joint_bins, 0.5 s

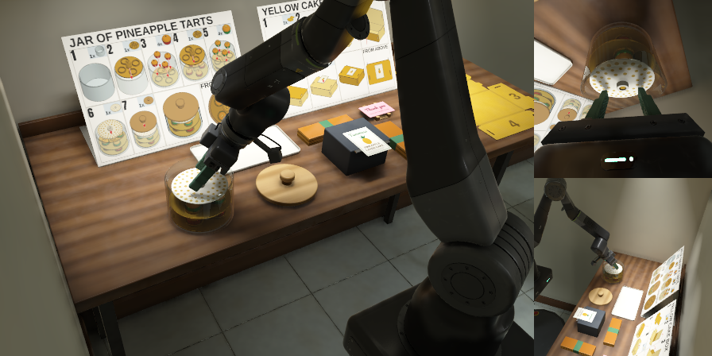R joints -23 37 93 42 26 114, 548 231 103, 32 46 -83, -82 57 0, 54. Torso joints 478. Base. Camera -199 518 739, 67 -40 -63, -48 -87 4

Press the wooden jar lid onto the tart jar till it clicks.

156 106 148 119 131 138 125 128 128 128 128
